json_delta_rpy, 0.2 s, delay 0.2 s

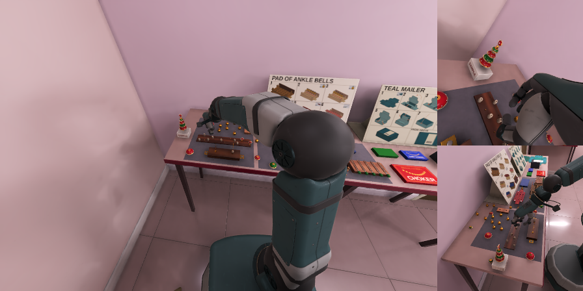R 593 225 104, 6 2 -100, 93 37 6, 8, tips 18 31 106, 18 64 108, 6 43 74. Base. Camera 21 173 579, 70 0 -71, 0 -100 0

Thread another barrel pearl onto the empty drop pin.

{"arm": {"position": {"x": 8.8, "y": 14.5, "z": -27.0}, "rotation": {"roll": 0.0, "pitch": -0.1, "yaw": 0.9}}}
